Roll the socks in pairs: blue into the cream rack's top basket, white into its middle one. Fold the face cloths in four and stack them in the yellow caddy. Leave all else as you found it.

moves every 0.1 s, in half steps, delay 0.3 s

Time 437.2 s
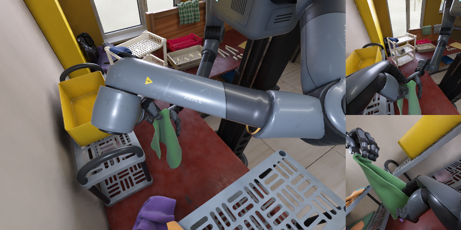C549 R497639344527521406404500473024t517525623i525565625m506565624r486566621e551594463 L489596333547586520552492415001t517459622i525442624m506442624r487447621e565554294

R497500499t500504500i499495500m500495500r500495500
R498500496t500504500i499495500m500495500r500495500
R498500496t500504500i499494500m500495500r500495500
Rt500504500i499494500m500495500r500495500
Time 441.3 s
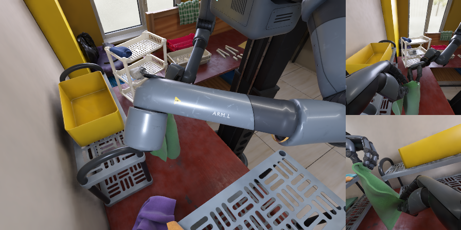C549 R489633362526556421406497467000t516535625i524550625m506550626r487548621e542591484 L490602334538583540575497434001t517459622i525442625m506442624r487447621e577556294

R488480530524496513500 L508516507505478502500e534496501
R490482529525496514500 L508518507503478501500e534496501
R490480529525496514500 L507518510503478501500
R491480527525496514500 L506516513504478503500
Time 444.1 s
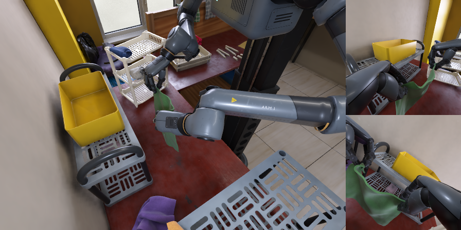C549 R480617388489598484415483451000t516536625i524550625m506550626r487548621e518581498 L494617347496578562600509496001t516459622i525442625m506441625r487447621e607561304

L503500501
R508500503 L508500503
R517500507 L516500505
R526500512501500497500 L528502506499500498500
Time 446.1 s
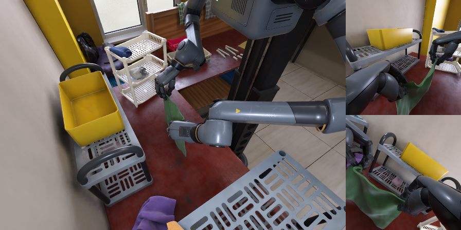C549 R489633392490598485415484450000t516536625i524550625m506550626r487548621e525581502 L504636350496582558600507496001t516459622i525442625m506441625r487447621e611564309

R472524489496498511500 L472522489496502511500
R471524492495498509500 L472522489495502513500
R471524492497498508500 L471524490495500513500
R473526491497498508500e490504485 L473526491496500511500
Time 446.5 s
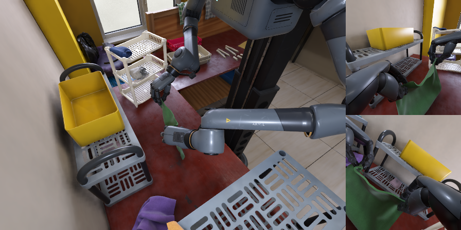C549 R482639390483597483417477449000t516536625i524550625m506550626r487548621e524582499 L497642348491583556599515494001t516459622i525442625m506441625r487447621e606567309

R473526491498500510500e490504485 L474526493495502509500
R473526491496500511500 L473526491494502510500
R475526490495498509500 L475526490494500510500
R476528492497498508500 L475526490495500512500
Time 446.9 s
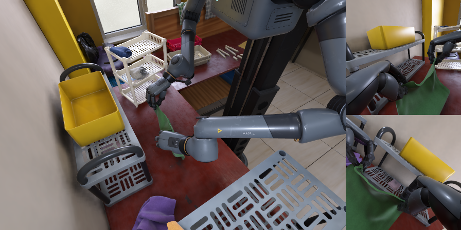C549 R475645388476595481419470449000t516536625i524550625m506550626r487548621e522584495 L490648345483583553597524492001t516459622i525442625m506441625r487447621e599572311

R474528493497500508500 L474526493495500512500
R473526491498500510500 L473526491494500510500
R475526490498498510500 L475526490494500510500
R479522495497498508500 L480522492495500509500
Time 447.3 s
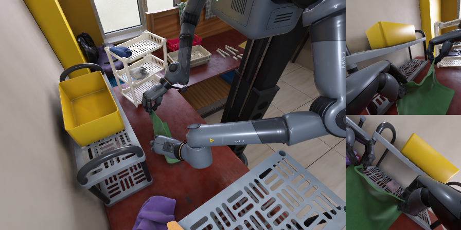C549 R470650386471593478422464449000t516536625i524551625m506550626r487548621e522585492 L485653343478584550595531490001t516458622i525442625m506441625r487447621e596576314

R485514496 L487514495496500506500
R492506497 L492506497
hold
L500500500
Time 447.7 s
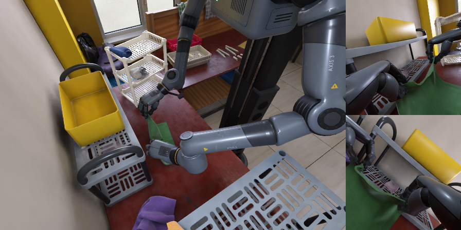C549 R465655384465591477425458449000t516536625i524551625m506550626r487548621e521586488 L480658341472584547592537489001t516458622i525442625m506441625r487447621e591581319

hold
R501502502 L501500502498500501500
R502508504499500503500 L501506502497500504500
R504514503498500505500 L503514501494500505500
R508522503495500507500 L503520501489500510500
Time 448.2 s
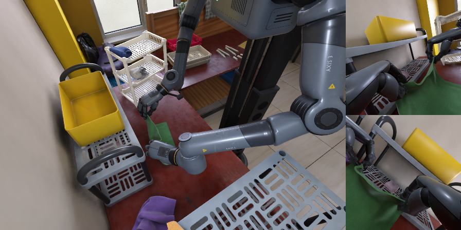C549 R464655384465591477425458449000t516536625i524551625m506550626r487548621e520587487 L479659341472584546592537489001t517458622i525442625m506441625r487447621e590582320

R513530505495500507500 L504524503486500512500
R517532507495500507500 L506528504486502512500
R518530509494500510500 L508526503487502513500
R521528510494500510500 L512524505488500512500
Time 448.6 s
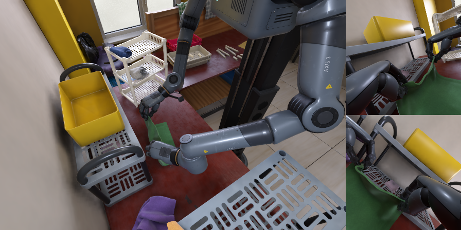C549 R466659384462589474426454450000t516536625i524551625m506550626r487548621e521587486 L480662341467585541590541486001t517458622i525441625m506441625r487447621e590584323

R522524509495500507500 L515522508490500512500
R525520510495500507500 L520520508490502512500
R528520511495500507500 L521518507492502511500
R529522510495500507500 L519516506492502511500
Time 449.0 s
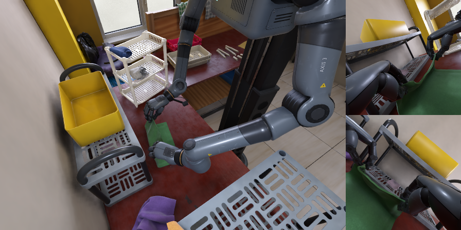C549 R469665386456585471430447453000t516536625i524551625m506550626r487548621e521588484 L481668342460585533586548481001t517458622i525441625m506441625r487447621e591587330

R528522511496500506500 L517516507491500509500
R528520511496500506500 L518516509493500508500
R528520511496500506500 L519514506493500508500
R528518511496500506500 L519512506491500509500
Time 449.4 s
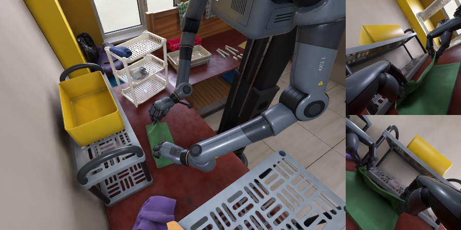C549 R475670388451581467433441455000t516536625i524551625m506550626r487548621e522588482 L485671343453584528581553476001t517458622i525441625m506441625r487447621e593589337

R526518512 L517512507490500507500
R522514509497500504500 L513510505494498505500
R516510505 L510506506496500504500
R508506503 L505504502
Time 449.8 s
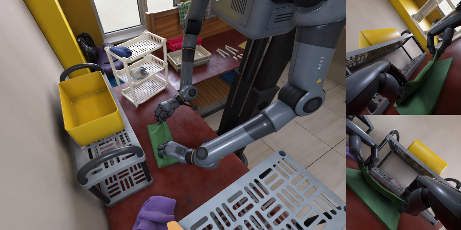C549 R482674391447578465436437457000t516536625i524551625m506550626r487548621e525590480 L489675345448583522578556472001t517458622i525441625m506441625r487447621e596590344

L502502499
hold
hold
hold
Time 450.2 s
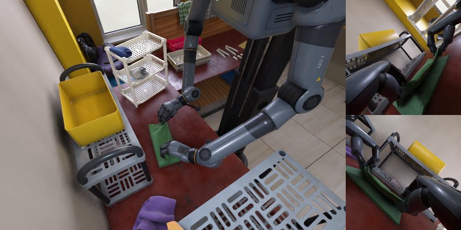C549 R484676392447577464436436457000t516536625i524551625m506550626r487548621e526590479 L491676345446582520577557471001t517458622i525441625m506441625r487447621e596591346

R498502501 L500502500
R497508499 L498506501
R496512497 L498512501
R495514498 L498514501
R496512500 L500512500
R497510499 L499508498
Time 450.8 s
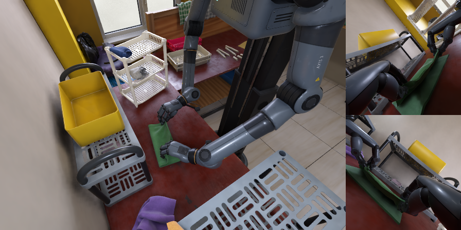C549 R483677391447577464436436457000t516536625i524551625m506550626r487548621e526591477 L491677345446582520577557471001t517458622i525441625m506441625r487447621e595591346

hold
L500502500
hold
hold
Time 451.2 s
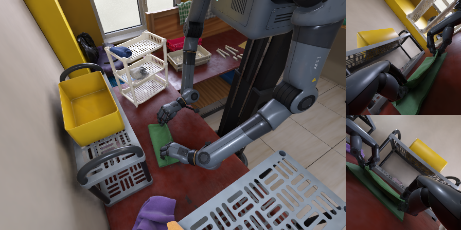C549 R483679391447577464436436457000t516536625i524551625m506550626r487548621e525591475 L490679345446582520577557471001t517458622i525441625m506441625r487447621e593592347

R498498501t502517494 L498498501
R497496499t502510496i500496498m500500497r500505500 L496496502t501497499i500504498m500501499r500496500
R495496498t501497498i501511501m500510498r499511500 L496496502t500509501i500495500m500494500r499492500
R496494496t501488499i502518500m500518499r498519500 L496494502t500517502i501490500m500490500r499487500
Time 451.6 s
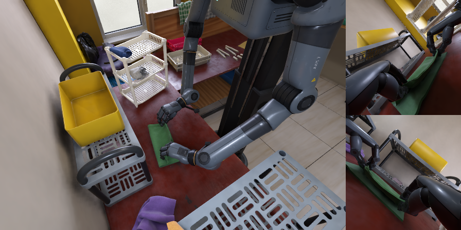C549 R483679391447577464436436457000t516536625i524551625m506550626r487548621e525591475 L490679345446582520577557471001t517458622i525441625m506441625r487447621e593592347

R496494496t500486500i502518500m500517500r499514500 L495494503t500518502i501489500m500490500r499491499
R496494497i501512499m500512500r499509500 L495494503r499490500
R495494498t500495500r499506500 L494496501t500505500i500497500
R496494497t500499500i500501500 L496496502e501500493
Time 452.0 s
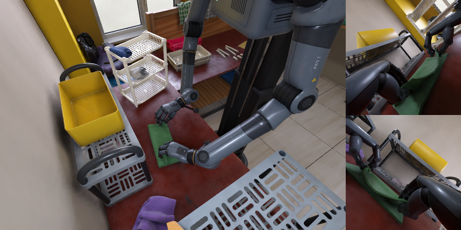C549 R482678390447577464436436457015t517531623i525562625m506562625r486561621e525591475 L489678346446582520577557471018t517469623i525435625m506434625r486437621e593591347

R496494497 L496496502e504500494
R496496497 Le503500496
R497498499
L500498500
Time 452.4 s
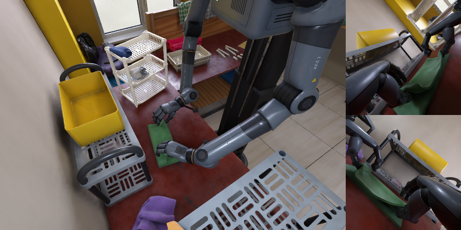C549 R481677390447577464436436457030t517523623i526570625m506570624r485570621e524591476 L488677346446582520577557471030t517477623i526430625m506430625r485430621e593591346

hold
hold
L498502501496500493500
R503500501 L498502501495500485500
R504500503 L496502502492500475500
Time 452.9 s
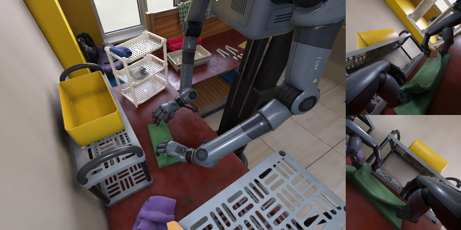C549 R480677390447577464436436457030t517523624i526570625m506570624r485570621e524591476 L488677346446582520577557471030t517477623i526430625m506430625r485430621e594591345

R506500504 L498502501489500470500
R506500504 L499502498488500470500e496476428
R506500504 L496498502491500478500
R506500504 L494496505493498481500
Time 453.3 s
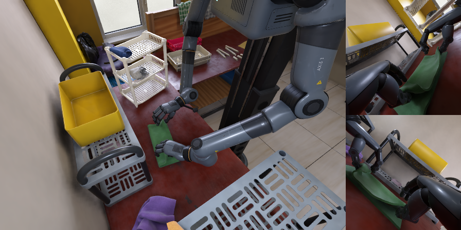C549 R481677390447577464436436457030t517523624i526570625m506570624r485570621e525591477 L488678346461591515585542468030t517477623i526430625m506430625r485430621e595588335

R511498508 L506500499493498481500
R517498512 L520502490493500486500
R517500512 L530502485496500491500
R514500506 L534502483497502495500
